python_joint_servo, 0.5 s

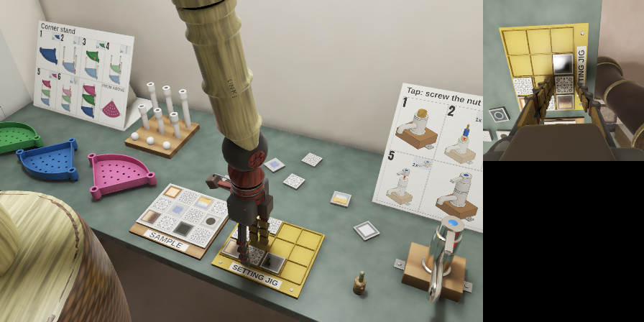R joints 56 33 41 97 0 9 58, 290 -381 42, 0 0 -100, -92 39 0, 56. Torso joints 429. Camera -285 -439 773, 76 9 -64, 7 -100 -6
arm.servo_j([0.973, 0.568, 0.713, 1.694, -0.006, 0.159, 1.006])
arm.gripper.move(0.056)
torso.move(0.429)

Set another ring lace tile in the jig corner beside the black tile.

arm.servo_j([0.817, 0.579, 0.655, 1.632, -0.006, 0.274, 1.172])
